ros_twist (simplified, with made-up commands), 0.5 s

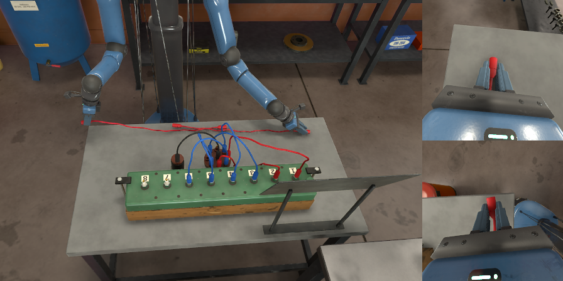R 432 -326 917, 6 -31 -95, -98 -19 0, 18. L 386 701 820, 6 77 -63, 100 -8 0, 18. Base. Camera 1398 157 2038, -61 5 -79, 2 100 5

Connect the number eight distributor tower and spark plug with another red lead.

right_twist: {linear: {x: 0.052, y: -0.161, z: 0.034}, angular: {x: -0.03, y: -0.01, z: 0.09}}
right_gripper: {position: 0.000}
left_twist: {linear: {x: 0.000, y: 0.000, z: 0.000}, angular: {x: 0.00, y: 0.00, z: 0.00}}
left_gripper: {position: 0.000}
cmd_vel: {linear: {x: 0.000, y: 0.000}, angular: {z: 0.000}}
